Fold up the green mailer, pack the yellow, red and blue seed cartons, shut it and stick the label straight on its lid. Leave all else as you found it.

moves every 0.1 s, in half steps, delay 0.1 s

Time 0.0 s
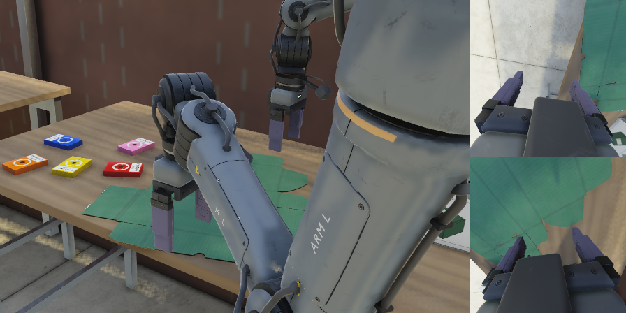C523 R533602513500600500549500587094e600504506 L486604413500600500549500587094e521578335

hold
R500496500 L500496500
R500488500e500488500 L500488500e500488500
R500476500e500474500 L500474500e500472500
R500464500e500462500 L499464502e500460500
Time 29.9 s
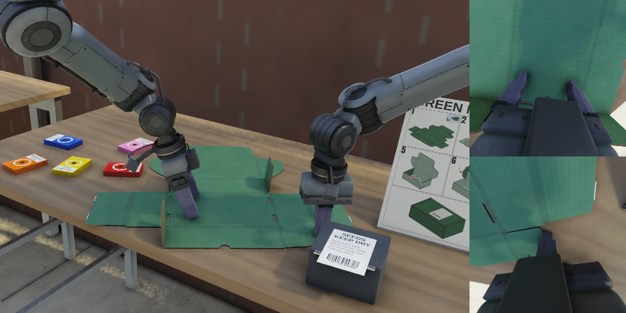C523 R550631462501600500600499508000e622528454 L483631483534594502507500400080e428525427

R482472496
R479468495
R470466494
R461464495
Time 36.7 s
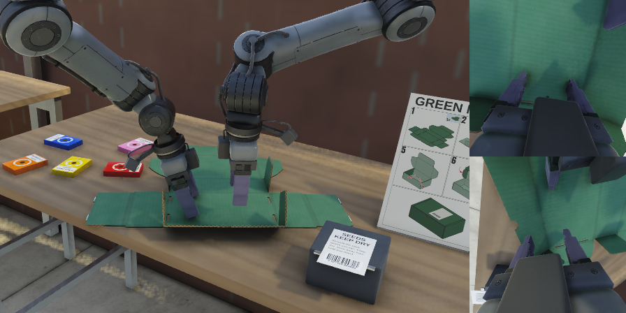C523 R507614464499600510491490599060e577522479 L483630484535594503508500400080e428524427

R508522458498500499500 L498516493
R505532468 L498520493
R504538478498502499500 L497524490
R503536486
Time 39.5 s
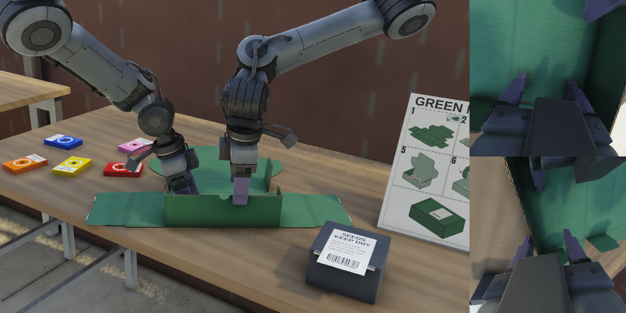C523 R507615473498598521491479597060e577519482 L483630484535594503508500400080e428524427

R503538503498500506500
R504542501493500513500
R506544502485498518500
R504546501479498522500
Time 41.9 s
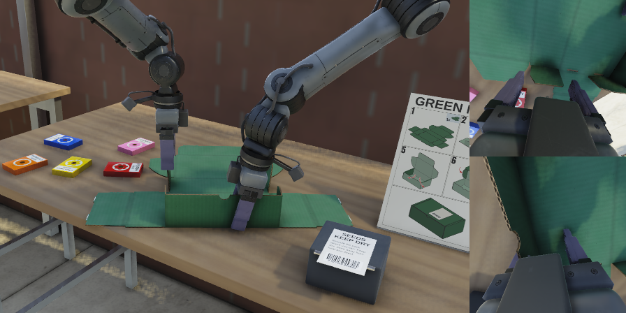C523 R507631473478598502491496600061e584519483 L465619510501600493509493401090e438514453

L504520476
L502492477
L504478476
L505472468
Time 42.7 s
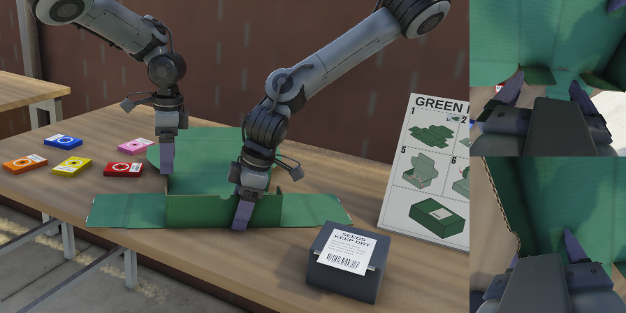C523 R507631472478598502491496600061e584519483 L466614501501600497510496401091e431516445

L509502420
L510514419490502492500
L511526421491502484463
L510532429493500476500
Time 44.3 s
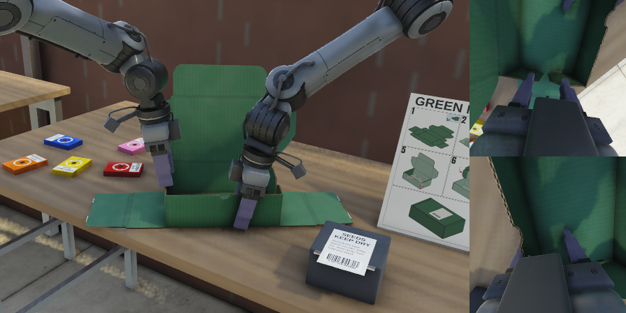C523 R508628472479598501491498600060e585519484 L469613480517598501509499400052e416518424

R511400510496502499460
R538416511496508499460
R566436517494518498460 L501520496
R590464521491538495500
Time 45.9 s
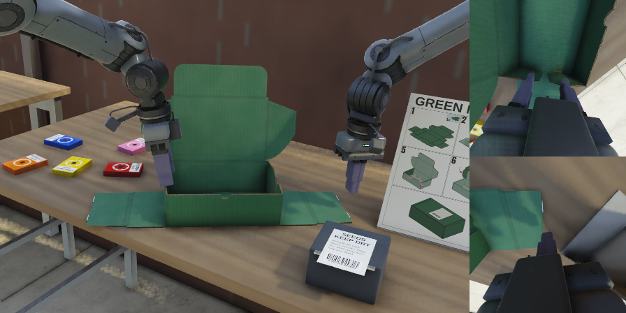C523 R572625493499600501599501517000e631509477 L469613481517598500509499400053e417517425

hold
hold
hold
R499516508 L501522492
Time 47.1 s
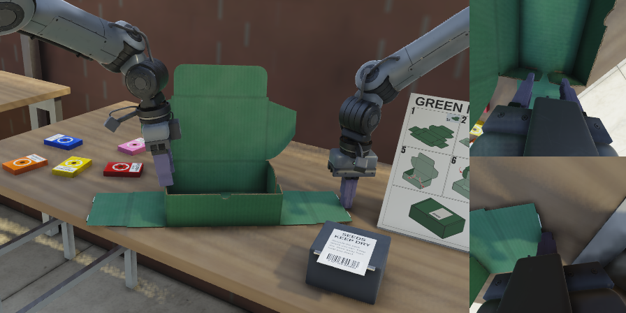C523 R569631495500600502599499512000e625513477 L469613481518598500509499400053e416517424

R491474495
R489474494
R485472495
R481472493
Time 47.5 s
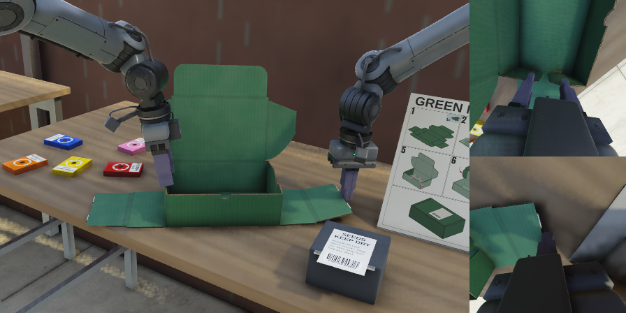C523 R569626495501600502599499512000e627511478 L469613481517598500509499400053e416517424

R477472492
R473472493e495494513
R469472491
R465474492
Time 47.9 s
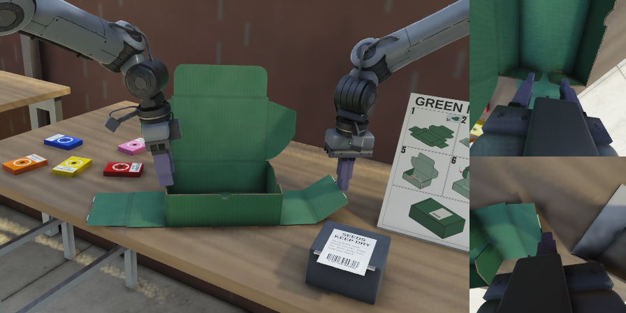C523 R565619495501600502599499512000e628510479 L469613481517598500509499400053e416517424

R461480490499500504500
R451494489496500518500
R443512488496500530500
R455524490497500533500
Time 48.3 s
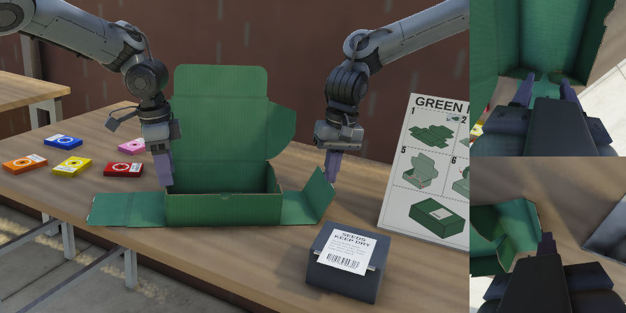C523 R556616493492600500599507512000e626510480 L469613481517598500509499400053e416518424

R470524494496500528500
R487532495498500518500
R497542497
R503544497500500500500
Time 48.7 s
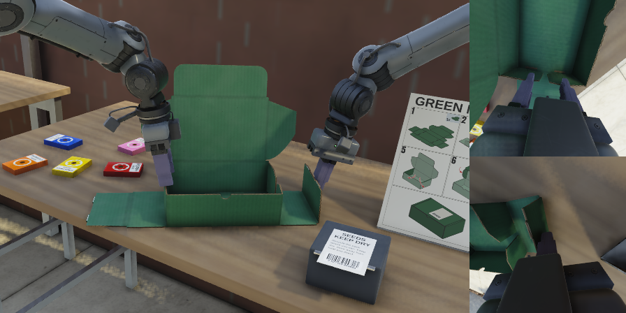C523 R551622493476597498596524512000e628512476 L469613481517598500509499400053e416518424

R503538497501500496500
R499530497501500496500
R495520496501500496500e479506505
R493502495
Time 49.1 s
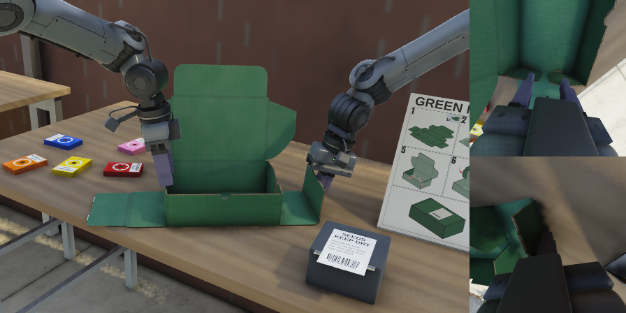C523 R551630493478598499597522512000e624515475 L469613481517598500509499400053e416518424

R491484495503500499500
R487466495511502500500
R481454493522504499500
R473450493531506496500
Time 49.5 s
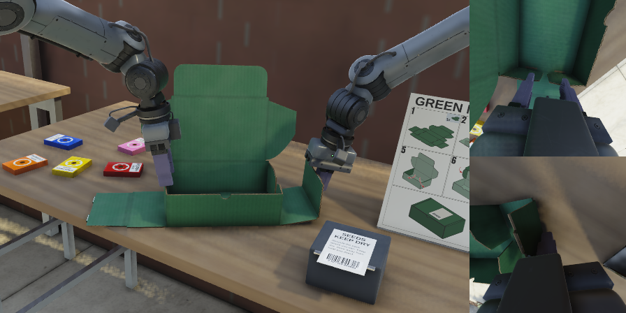C523 R550625493480598505597519512000e625514476 L469613481517598500509499400053e416517424

R465450492536506494500
R457454489537506492500
R452458487537504490500e468512514
R450466487536502489500e444510531 L502524488
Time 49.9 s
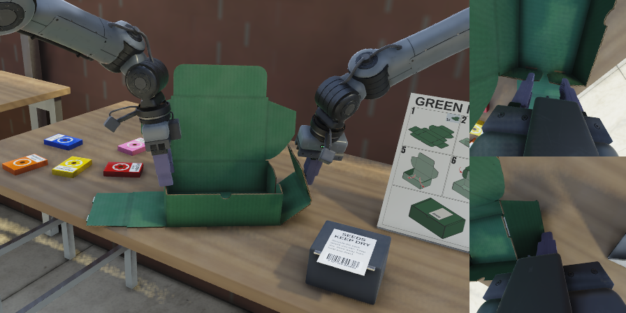C523 R544614492488594532599509512000e627514474 L469613481517598500509499400053e416517424

R454474486532502488540e428506541
R468484489520502492540
R484494490509500499540
R498500493502498501540
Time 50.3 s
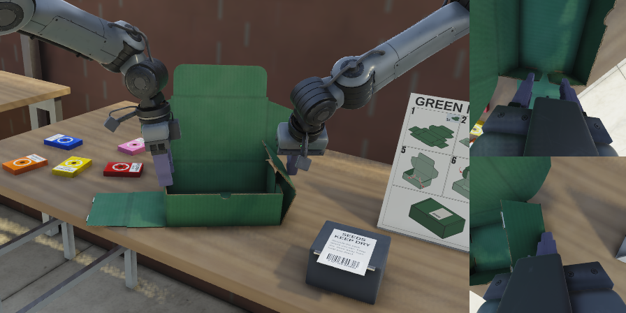C523 R535609491494586551599500511000e615515481 L469613481517598500509499400053e416517424

R500502494498498499540
R500504494498500499540
R502504494498500499540
R504504495499500497540
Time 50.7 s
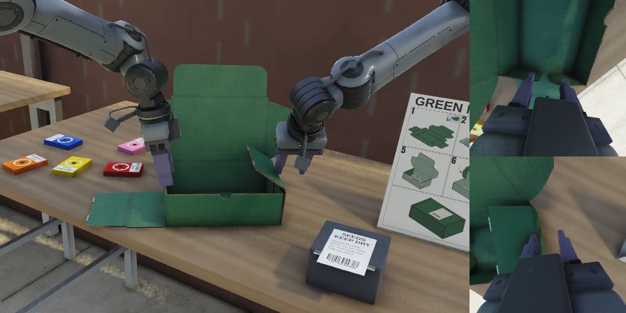C523 R534609491493586551599501512048e614515482 L469613481517598500509499400053e416517424

R502502494500500500530
hold
hold
hold
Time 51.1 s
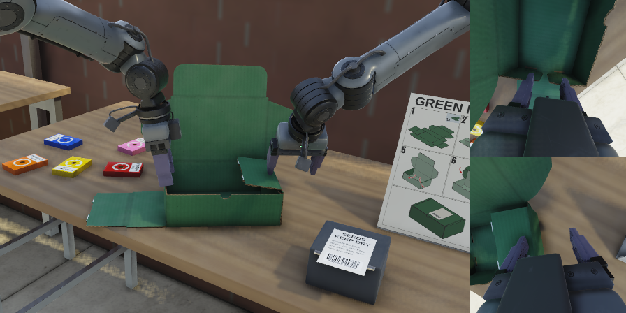C523 R535609490494586551599500512084e614515482 L469613481517598500509498400053e416517424

hold
R489508496498498499468
R476512496
R464514494
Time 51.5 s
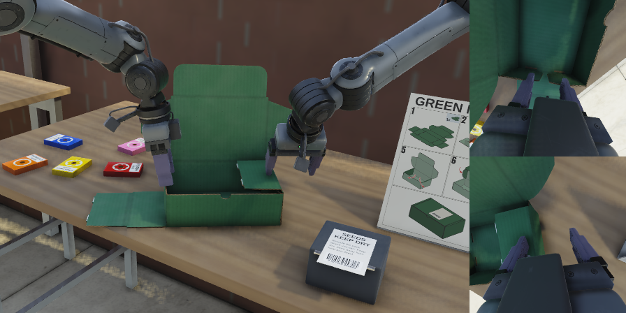C523 R534609490493586551599500512084e613515482 L469613481517598500509499400053e416517424

R460516492
R460516492501500498500
R465518492
R475520493
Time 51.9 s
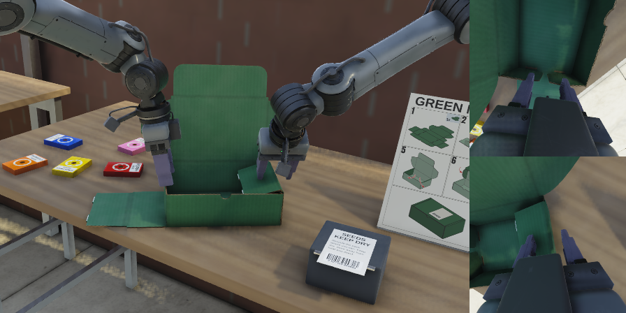C523 R525612489493586551599500512052e606520479 L469613481517598500509499400053e416517424

R489522496
R499526497
R503528497
R505526498
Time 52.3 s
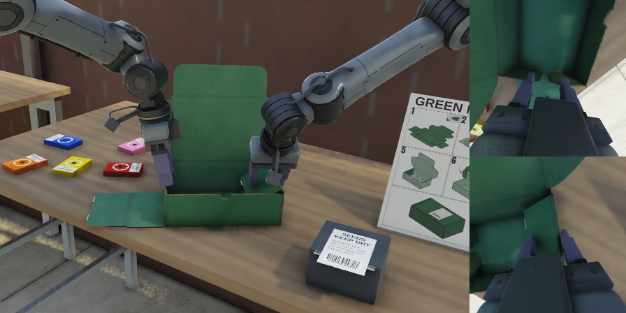C523 R522617489494586551599500512052e601522478 L469613481518598500509499400053e416517424

R507526498500500500478
R515530499e493502502
R522532499e497500501
R515528499e495502496
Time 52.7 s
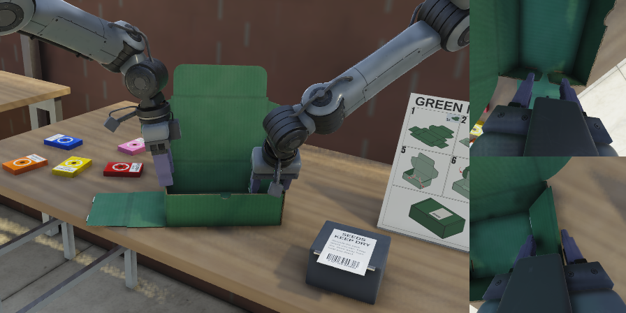C523 R523623489493586551599500512052e600523477 L469613481518598500509499400053e416518424

R511524500498500499465e494504494
R513516498e501502498
R513512498e503502499
R509508499e499504497
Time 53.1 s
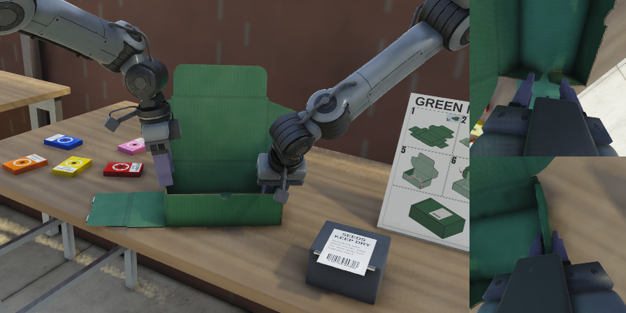C523 R526626490492586550599502513018e600523477 L469614481517598500509498400052e416517424

Re497504497
hold
R505506498501500496494
hold
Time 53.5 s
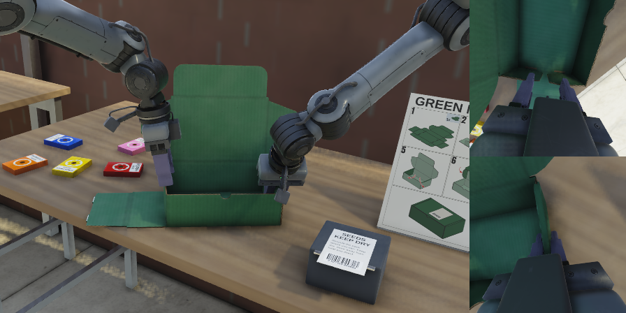C523 R526626490493586550599501513016e600523477 L469614481518598500509498400052e417518424

hold
hold
hold
hold
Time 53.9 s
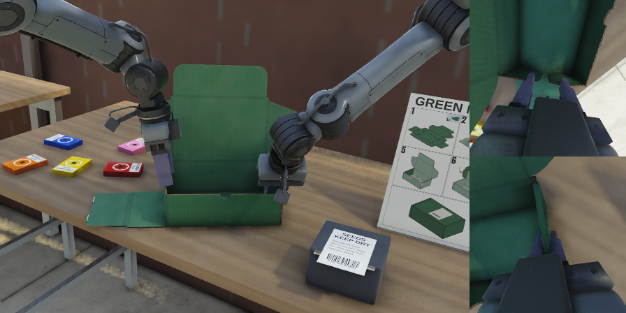C523 R526626490493586551599501513015e600523477 L469614481517598500509498400051e417518425

hold
hold
hold
hold
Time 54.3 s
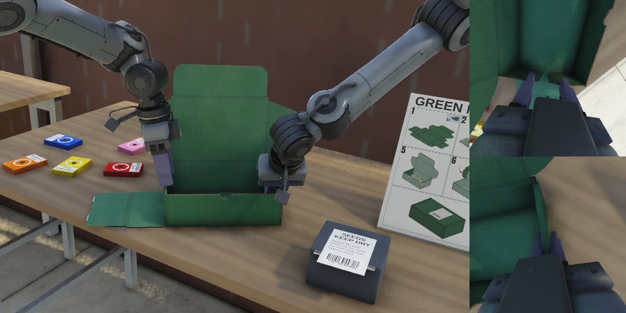C523 R527626490493586551599500513014e600523477 L469614481517598499509498400051e417518425

R503506497
R503512497
R503518497
R503526497
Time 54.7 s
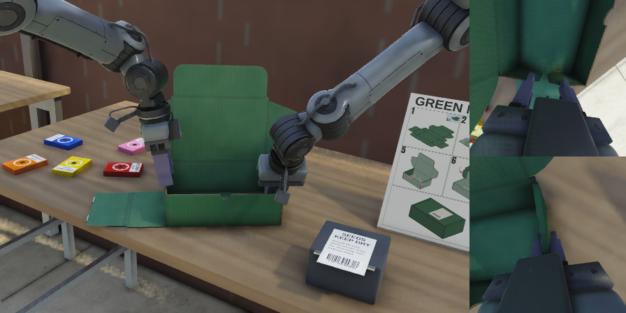C523 R527627490493586551599500513014e600523477 L469614481517598499509498400051e417517425

R503528497 L503524491
R503532497
R503534499
R503534499
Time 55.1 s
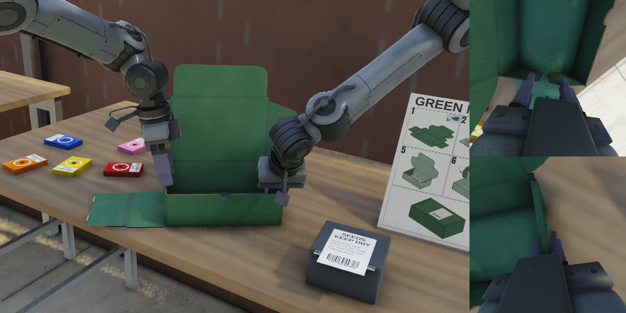C523 R527628490494587549599500512014e600524476 L469614481517598499509497400051e417517425

hold
hold
R502530501506500500507
hold
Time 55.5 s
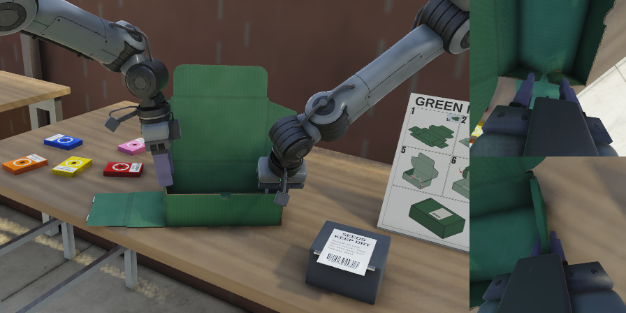C523 R527628489494587548599500512014e600524475 L469614481517598499509497400051e417517425

hold
hold
hold
hold
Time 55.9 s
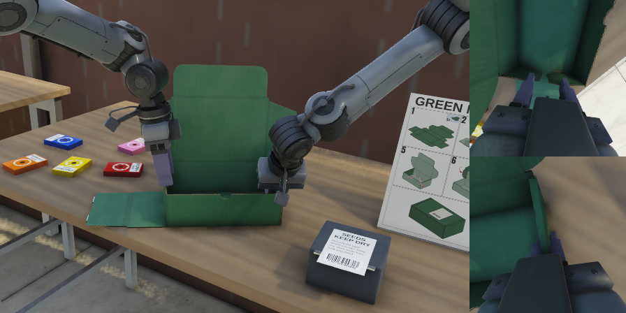C523 R527628489494587548599500512014e600524475 L469614481517598499509497400051e417517425

R502530501
hold
hold
hold
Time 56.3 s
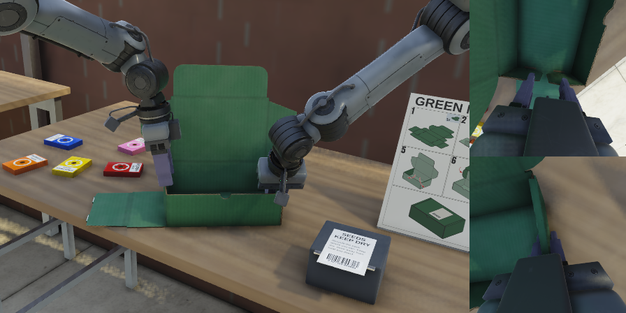C523 R527628489494588548599500512014e600524475 L469614481517598498509497400051e417517425

hold
hold
hold
hold
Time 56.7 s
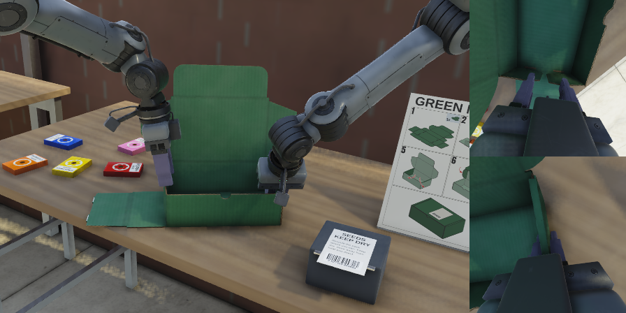C523 R527628489494588548599500512014e600524475 L469614481517598498509497400051e417518425

hold
hold
hold
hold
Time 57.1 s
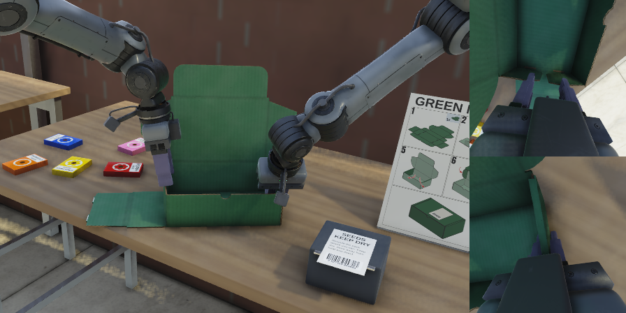C523 R527628489494588548599500512014e600524475 L469614481517598498509497400051e417518425

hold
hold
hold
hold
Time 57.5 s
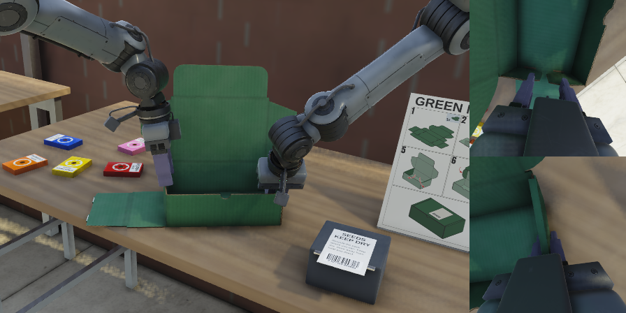C523 R527628489494588548599500512014e600524475 L469614481517598498509497400051e417518425

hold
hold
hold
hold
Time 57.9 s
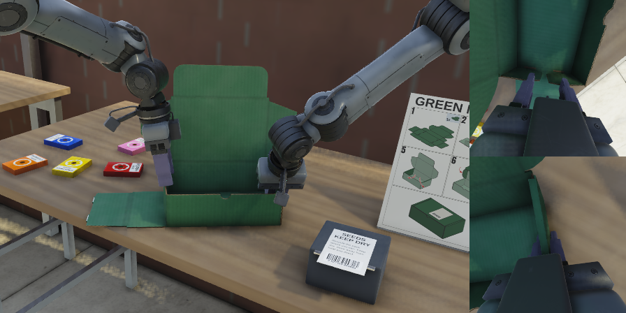C523 R527628489494588548599500512014e600524475 L469614481517598498509497400051e417518425

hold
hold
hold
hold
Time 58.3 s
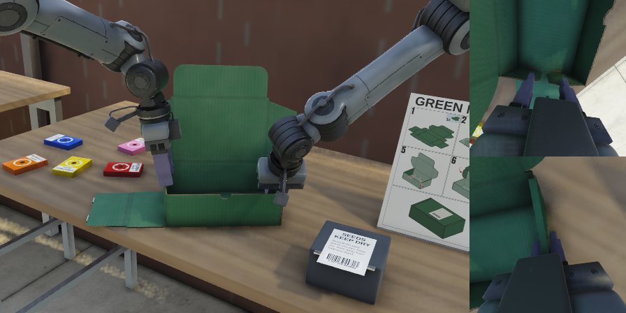C523 R527628489494588548599500512014e600524475 L469614481517598498509497400051e417518425

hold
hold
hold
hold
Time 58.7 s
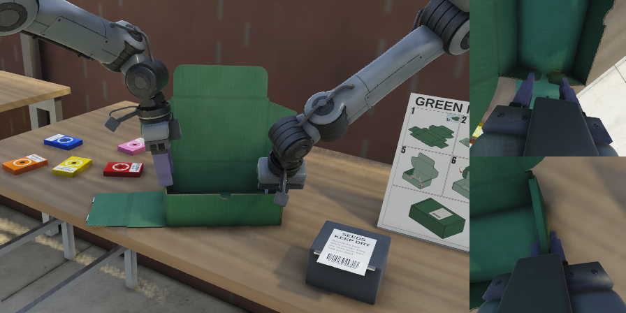C523 R527628489494588548599500512014e600524475 L469614481517598498509497400051e417518425

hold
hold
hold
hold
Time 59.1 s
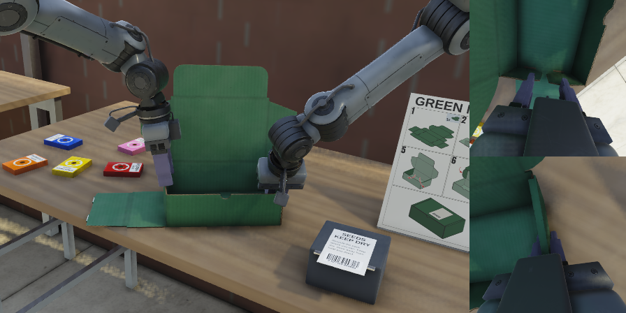C523 R527629489494588548599500512014e600524475 L469614481517598498509497400051e417518425

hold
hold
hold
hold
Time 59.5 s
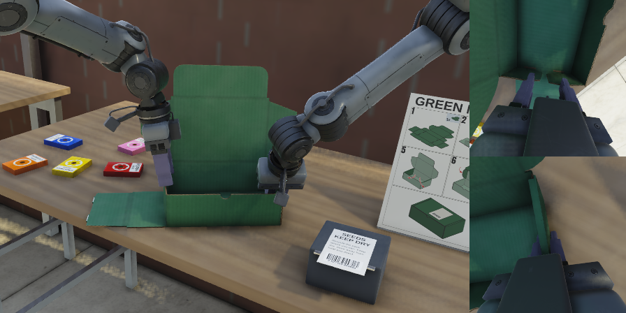C523 R527629489494588548599500512014e600524475 L469614481517598498509497400051e417518425

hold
R504530501
R506532502
hold
hold
R506534500
R507536498
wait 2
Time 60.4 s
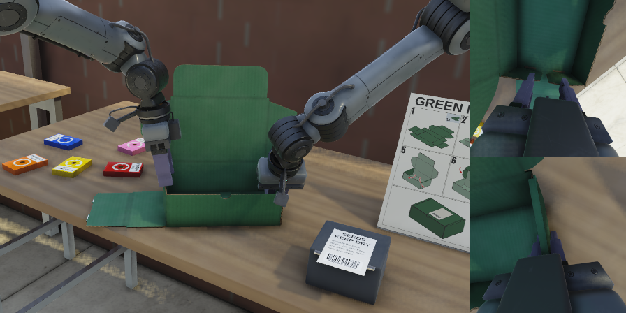C523 R527629489494588548599500512014e600524475 L469614481517598498509497400050e417518425

R509536499508498501509
R509538499
hold
hold
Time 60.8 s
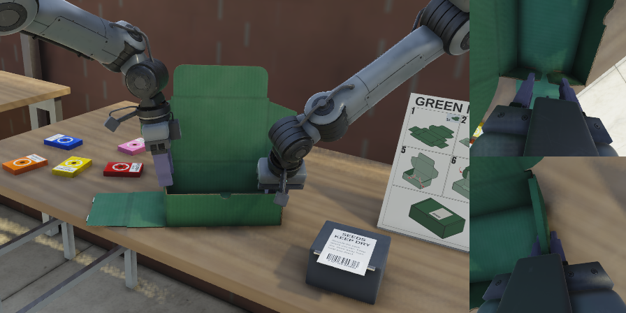C523 R527629489494588547599500511014e600524475 L469614481517598498509497400050e417518425

hold
R509536499
hold
hold
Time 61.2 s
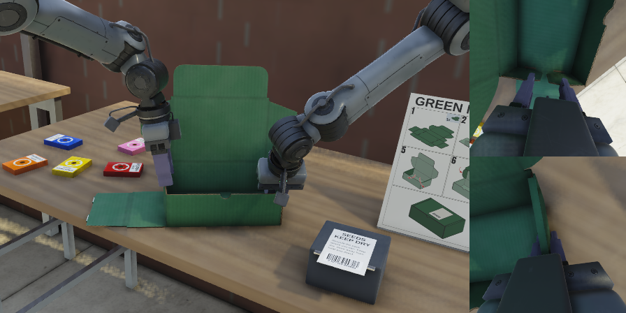C523 R527629489494588547599501512014e600525475 L469614481517598498509497400050e417518425

hold
hold
hold
hold
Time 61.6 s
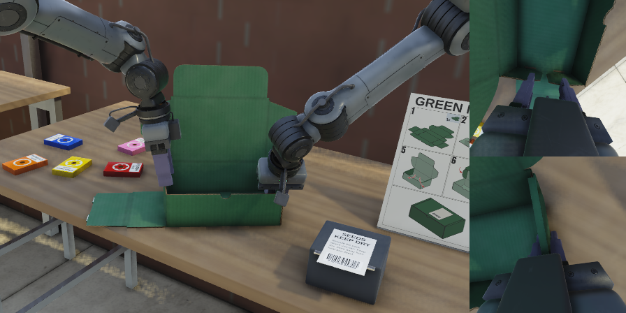C523 R527629489494588547599501512015e601525475 L469614481517598498509497400050e417518425

R511538500
R511540498
hold
hold
